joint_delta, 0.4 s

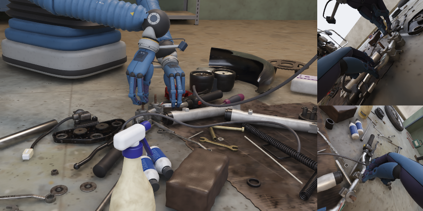R joints 42 20 -27 70 -2 -91 108, 751 -359 90, -3 12 -99, 2 -99 -12, 4, tips 14 31 145, 22 45 138, 7 56 143, -9 36 57. L joints 49 -3 -55 44 -5 -1 27, 777 -218 36, 33 -30 -90, -66 60 -44, 18, tips 14 -25 145, 23 -59 143, 7 -58 143, -9 -35 58. Torso joints 74. Camera 1292 -1134 442, -50 79 -37, 84 54 3

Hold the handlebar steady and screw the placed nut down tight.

R557390675358478327883496t503513499i500502501m499485493r500499500 L502499499497501499501485t501477498i498514494m499513494r500499501
